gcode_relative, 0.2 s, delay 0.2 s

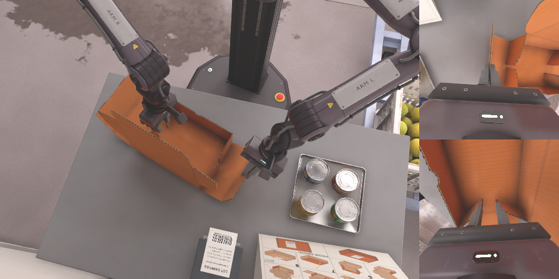R 487 -70 75, 5 -1 -100, 99 -15 5, 30. L 526 221 89, 34 -30 -89, -13 -96 27, 2. Base. Camera 833 270 1119, -32 -17 -93, -42 91 -2

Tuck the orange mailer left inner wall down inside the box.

T1 G91 G1 X0.0 Y0.0 Z0.0 A0.0 B0.0 C0.0 S29.9
T2 G91 G1 X-2.5 Y-16.4 Z15.0 A4.1 B-0.9 C0.0 S0.0
